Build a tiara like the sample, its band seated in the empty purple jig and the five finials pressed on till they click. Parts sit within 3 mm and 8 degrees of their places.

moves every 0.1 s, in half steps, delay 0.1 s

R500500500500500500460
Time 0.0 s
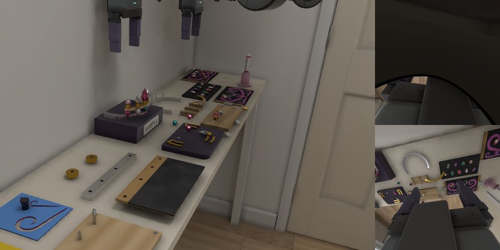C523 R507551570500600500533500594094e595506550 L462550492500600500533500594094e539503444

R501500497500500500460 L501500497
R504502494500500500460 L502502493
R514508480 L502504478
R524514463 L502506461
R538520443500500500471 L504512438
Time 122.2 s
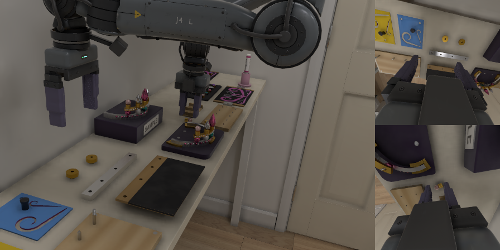C523 R509601511496600500408496539033e572502549 L451568412500600500533500594094e538517388

R501488504492592514500e559508497
R501490504490594514500
R502492506490592514500
R503498503489584515500
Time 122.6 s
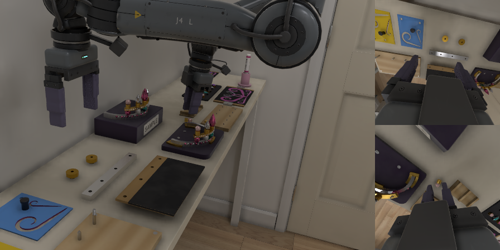C523 R510598512486599501456493590024e585505547 L451568412500600500533500594094e538518388

R503502503488574513500
R501506504491552510500
R498508501494530507500
R498506501497514503500
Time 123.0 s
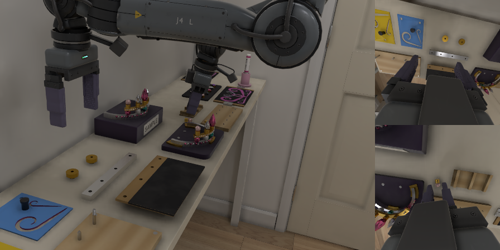C523 R510599513478598502504499600024e595506543 L451568412500600500533500594094e538518388

R500504500
hold
hold
hold
R500504500
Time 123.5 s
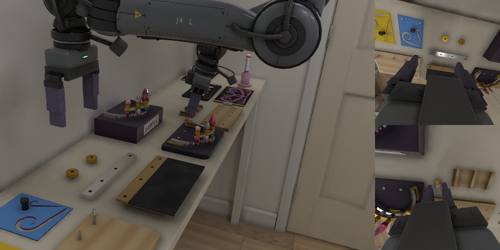C523 R510600513477597502507500600024e596507543 L451568412500600500533500594094e538518388

R500510500
R500518500
R500526500
R500526500
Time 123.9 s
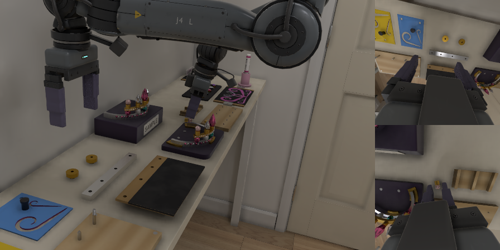C523 R510603513477597502507500600024e596507542 L451568412500600500533500594094e538518388

R499520498
R499512498
R500506500
hold
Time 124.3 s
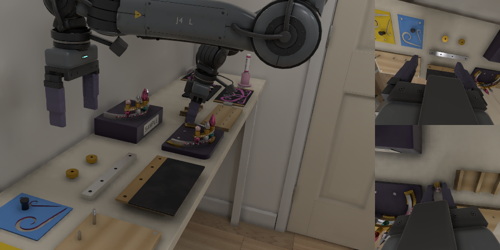C523 R510607512477597502507500600024e594508541 L451568412500600500533500594094e538518388

hold
R500500500500500500476
hold
hold
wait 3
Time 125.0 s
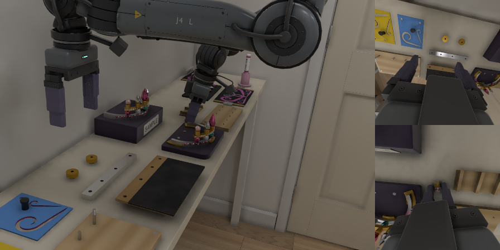C523 R510607513477597502507500600016e594508541 L451568412500600500533500594094e538518388

hold
hold
R500494500
R499488498498502501500
R502478495493512503500
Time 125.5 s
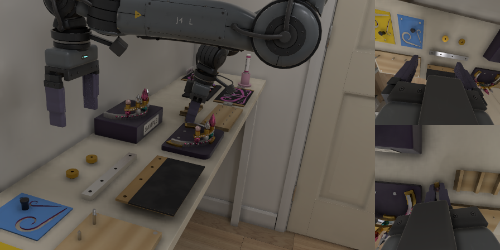C523 R510606512477597502507500600013e594508541 L451568412500600500533500594094e538518388

R505468490484526504500
R509464484471544507500e546498487
R510464477459562509500e557500476
R512468474450572508500
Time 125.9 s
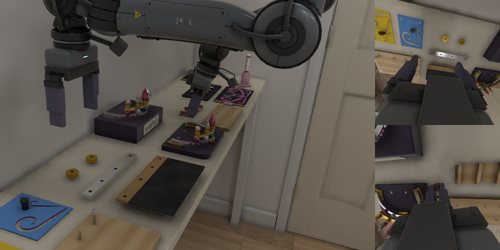C523 R511600510474596494527513595013e601507540 L451568412500600500533500594094e538518388

R510470470445576506500
R510472470441574501500
R511476472437572496500
R511476472434570491500
